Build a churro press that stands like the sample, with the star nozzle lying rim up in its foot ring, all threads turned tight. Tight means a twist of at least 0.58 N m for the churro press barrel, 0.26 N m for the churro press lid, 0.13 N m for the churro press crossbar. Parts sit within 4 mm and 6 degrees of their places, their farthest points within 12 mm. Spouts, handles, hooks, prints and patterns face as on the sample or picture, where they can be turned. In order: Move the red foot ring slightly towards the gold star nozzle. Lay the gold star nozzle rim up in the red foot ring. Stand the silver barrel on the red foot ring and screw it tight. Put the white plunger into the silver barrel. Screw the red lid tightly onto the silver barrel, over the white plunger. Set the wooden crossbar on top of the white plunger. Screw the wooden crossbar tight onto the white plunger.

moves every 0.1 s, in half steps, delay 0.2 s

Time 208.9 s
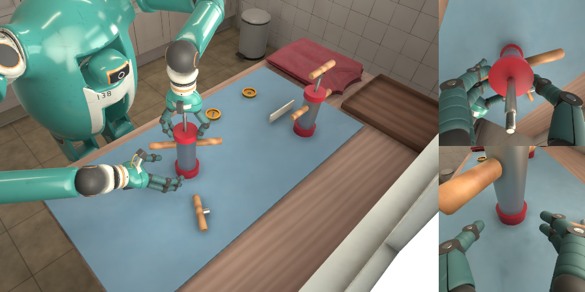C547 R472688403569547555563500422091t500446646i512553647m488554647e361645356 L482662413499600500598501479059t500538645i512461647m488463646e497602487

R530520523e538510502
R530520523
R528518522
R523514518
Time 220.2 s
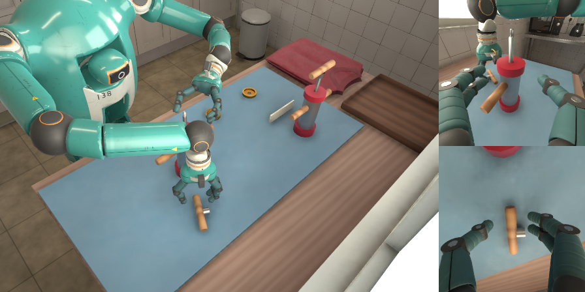C547 R494694383500600500597500524054t500462646i512533647m488533647e420628375 L487658430468519407405500532084t500551645i512450647m488451647e500663558

R500512500t500504500
hold
Ri500504501
hold
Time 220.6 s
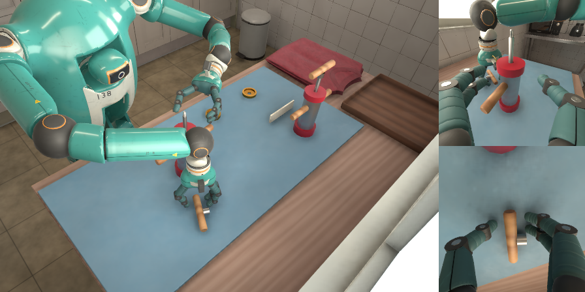C547 R494697383501600500597499523044t500468645i512528646m488529646e420629375 L487658430468519407405500532084t500551645i512450647m488451647e500663558

Ri500505501m500502501
R500502500t500505500i500497501m500496501
R500500500
R500498500t500505500i500496500m500495500
Rt500505500i500495500m500494500
Rt500505500i500495500m500494500
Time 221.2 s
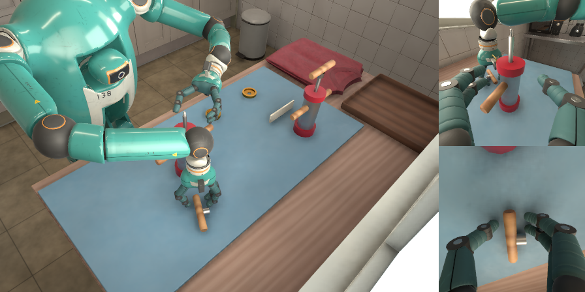C547 R494697383501600500597499523038t500472645i512526647m488527647e420629375 L487658430468519407405500532084t500551645i512450647m488451647e500663558

Rt500504500i500495500m500495500
Rt500504500i500495500m500495500
Rt500504500i500495500m500494500
Rt500504500i500495500m500495500
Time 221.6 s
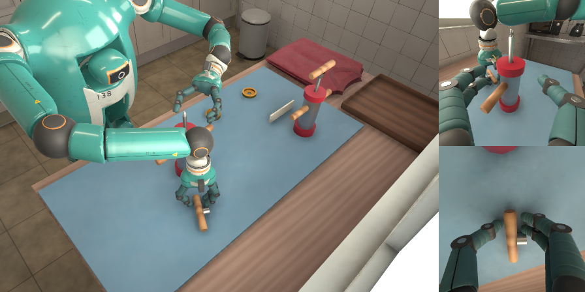C547 R494697383500600500597500523027t500477645i512521646m488521647e420629375 L487658430468519407405500532084t500551645i512450647m488451647e500663558

Rt500504500i500495500m500494500
Rt500504500i500495500m500494500
Rt500501500i500499500m500499500
Rt500509497i500494498m500493497
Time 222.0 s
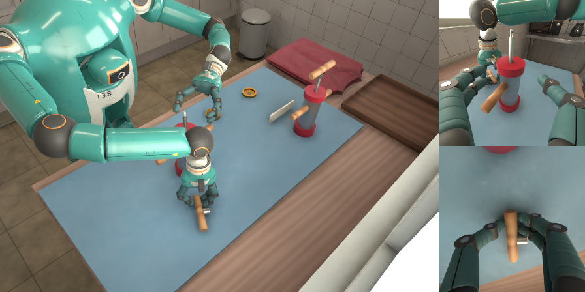C547 R494696383500600500597500523017t500481646i512515647m488515647e420629375 L487658430468519407405500532084t500551645i512450647m488450647e500663558

R500498500500498500500t500519491i500487494m500486493
R500492500500496500500t500526487i500480491m500480490
R498478499500492500500
R496464500501484498500t500525488m500480491
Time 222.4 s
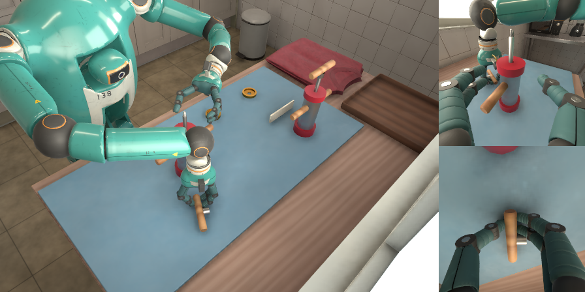C547 R494696383500600500597500525014t500483645i512514646m488514646e420629375 L487658430468519407405500532084t500551645i512450647m488451647e500663558

R488452502502470490500
R479442505501452481500e444466456
R468436505500436472500e421464445
R458434507498422461500e394474441
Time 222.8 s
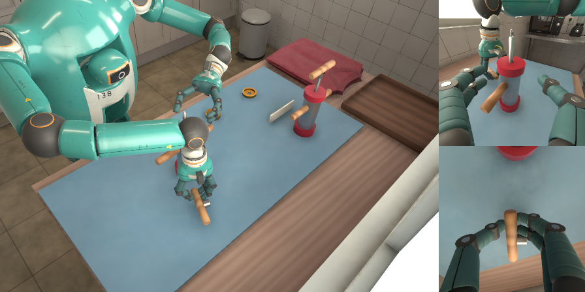C547 R491686383508600501588492547014t500483645i512514646m488514646e414623369 L487658430468519407405500532084t500551645i512450647m488451647e500663558

R452434507491414453500
R450434508483414450500
R451438511477416450500
R457434511469420447500
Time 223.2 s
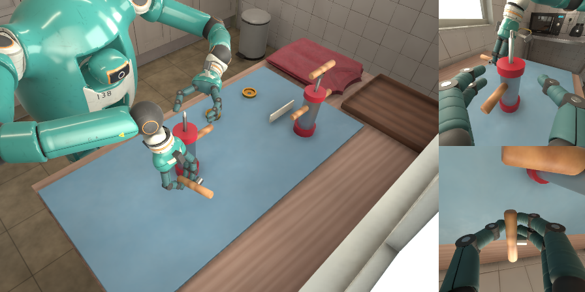C547 R482671385539592507539476589014t500483645i512514646m488514646e388618357 L487658430468519407405500532084t500551645i512450647m488451647e500663558

R466434516461422446500
R480436522456428444500
R498436527449434443500
R513436533442440440500e460490503
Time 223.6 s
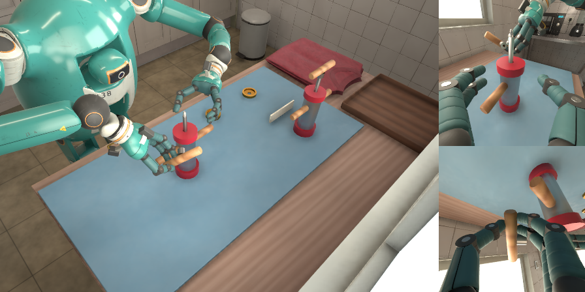C547 R475656389568572515477502597014t500483645i512514646m488514646e365616354 L487658430468519407405500532084t500551645i512450647m488451647e500663558

R522436537436446438500
R525436540434452439500
R525440540432460439500e501538496
R524446537428470437500e509566495
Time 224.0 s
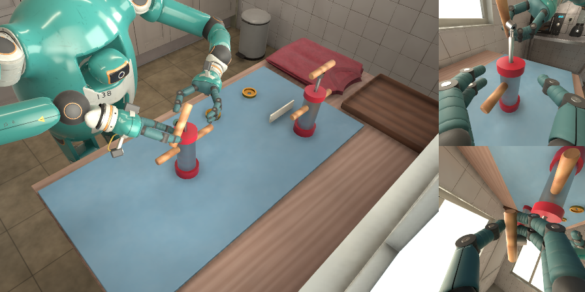C547 R479641397588543520456560567014t500483645i512514646m488514646e360616355 L487658430468519407405500532084t500551645i512450647m488451647e500663558

R521458530427478439500e513580499
R517474522434486444500
R509496514449492456500
R504506506465496469500
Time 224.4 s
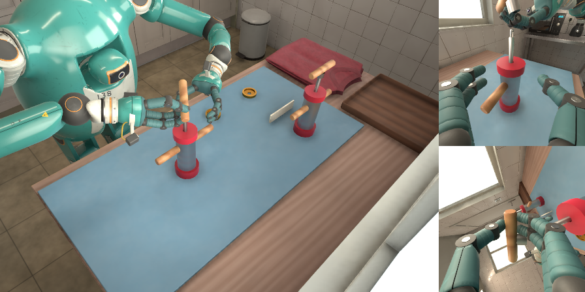C547 R483631404597511522484597517014t500483645i512514646m488514646e362631354 L487658430468519407405500532084t500551645i512450647m488451647e500663558

R502508501480500481500
hold
hold
hold
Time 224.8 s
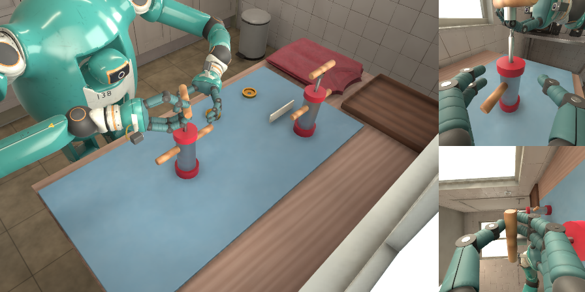C547 R484632405597500523500600500014t500483645i512514646m488514646e362641356 L487658430468519407405500532084t500551645i512450647m488451647e500663558

hold
R499502502501500498500 L500500496
R497504503 L498502488
R496506505500500496500 L496502477
R495508502498500495500 L493502469
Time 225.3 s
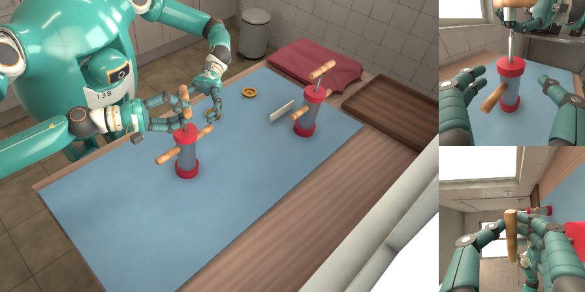C547 R483633405597499523501600500014t500483645i512514646m488514646e362643356 L487658430468519407405500532084t500551645i512450647m488450647e500663557

R497514503 L489504461
R497518503501500498500 L486508458503500499500
R499518502 L488508461
R500516500 L490506466500500500500
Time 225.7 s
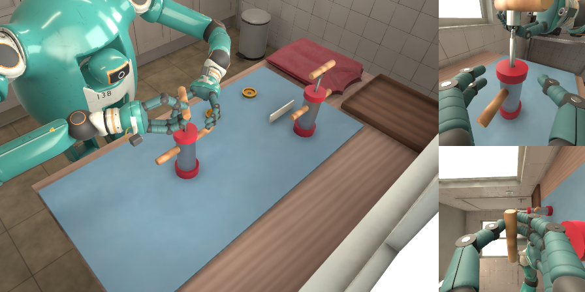C547 R483635406597497523503600499014t500483645i512514646m488514646e361648357 L485659422468519407405500532084t500551645i512450647m488450647e502664549

R500510500 L492504477
R500506500 L494502487
L498502495
hold
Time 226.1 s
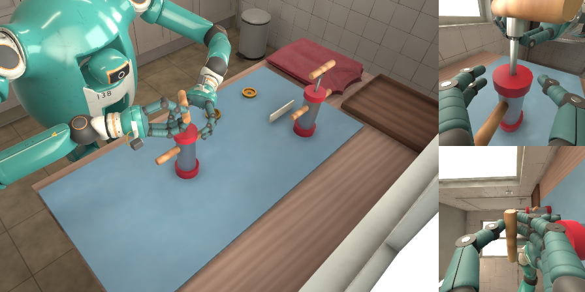C547 R483637405597496523504600499014t500483645i512514646m488514646e360650358 L483660416468520407405500533084t500551645i512450647m488451647e502665543

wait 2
Rt500513495i500490496m500490496 Lt500495500i500504500m500505500
Rt500501500i500499500m500499500
Rt500499500i500501500m500501500 Li500504500m500505500
Rt500498500i500503500m500503500 Lt500497500i500504500m500505500
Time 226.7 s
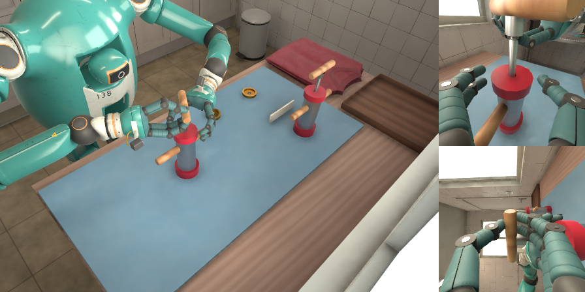C547 R483637405597496523504600500015t500482645i512514646m488514646e360650358 L482661415468520407405500532080t500549645i512452647m488453647e502665543

Rt500498499i500504500m500504500 Li500504500m500505500
R500502500t500493499i500510500m500510500 Lt500498500i500504500m500505500
R494502500t500492499m500509500 Lt500497500i500505500m500505500
R484500496t500494500m500507500 Lt500495500i500505500m500505500
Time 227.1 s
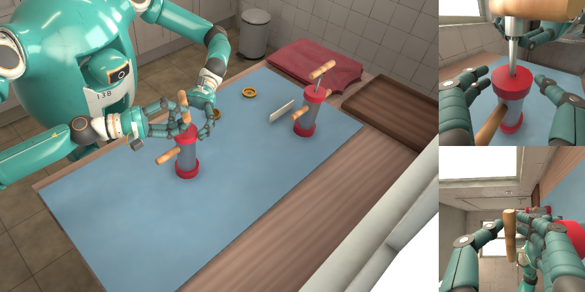C547 R483638405597496523504600500022t500478645i512517646m488517647e360650358 L483661415468520407405500532071t500546645i512456647m488458647e502665543

R471498493t500499500i500503500 Lt500495500i500505500m500501500
R461500491t500502501 Lt500495500i500505500m500499500
R456498491500500506500m500501500 Lt500501500i500505500
R459494495502500516500 Lt500501500i500505500
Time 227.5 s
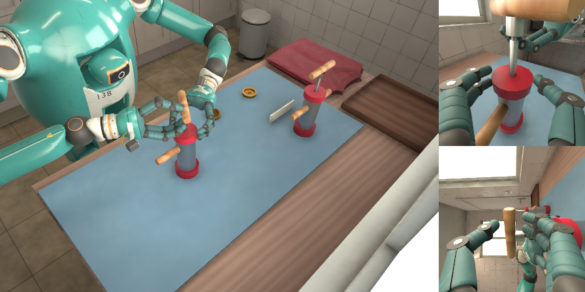C547 R478638404597497523504600500036t500472645i512525646m488525647e353649358 L483660415468520407405500533064t500542645i512462647m488460647e502665543

R474490500504500527500 Li500505500
R487486506504502538500e506376485 Li500505500
R496482505503506542500e520386493 Li500506500
R501484509504508545500e532408495 Li500506500
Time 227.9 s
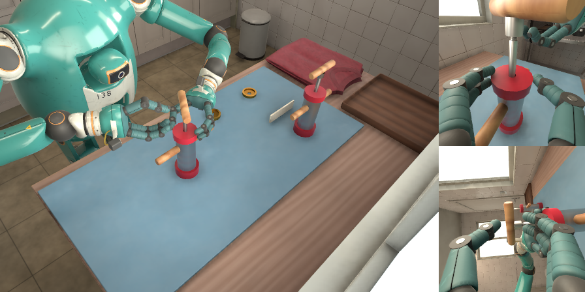C547 R471637404597511522488599501035t500473646i512525646m488526647e349628356 L483660415468520407405500532063t500543645i512466647m488459647e503665543

R502480512503508546500 Li500506499
R504486512505510552500 Li500506499
R505478515504512551500 Li500506500
R504480517503512553500
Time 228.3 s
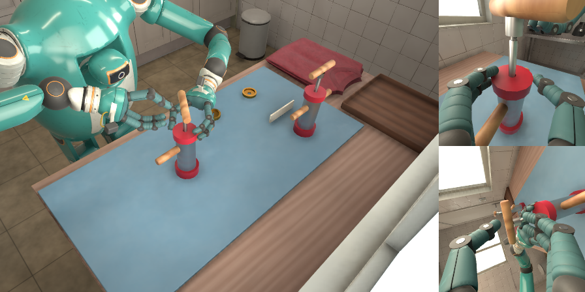C547 R470634405589543517456590505035t500473646i512525646m488526647e358611355 L483661415468520407405500532060t500543645i512472647m488459647e503665543

R504482517503514553500 Li500505500
R504482517501516552500 Li500506499
R502482516497518551500 Li500507499
R503482514495520550500
